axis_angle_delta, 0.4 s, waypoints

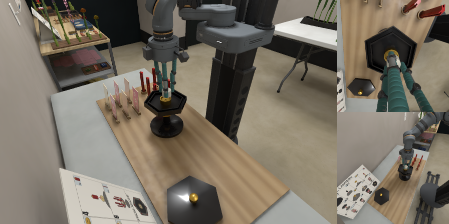R 500 191 201, -1 1 -100, -56 -83 0, 35. Base. Camera 809 723 594, -39 -67 -63, -85 53 -3

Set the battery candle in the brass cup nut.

position: 0.5 -0.3 -0.6; rotation: -0.48 -0.80 0.35 0.4; gripper: 3.2
base: 0.0 0.0 0.0
